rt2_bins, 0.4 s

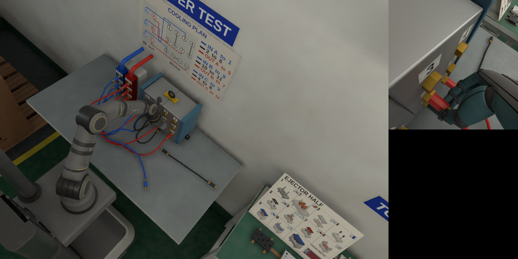R 577 7 121, 28 36 -89, 5 -93 -36, 10, tips 13 25 105, 19 48 105, 7 45 107. Base. Camera -75 -430 1392, 50 19 -84, 61 -77 19

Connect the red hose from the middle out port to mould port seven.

0 120 126 126 128 128 128 255 128 128 128 128 128 128 128 128 128 128 128 128
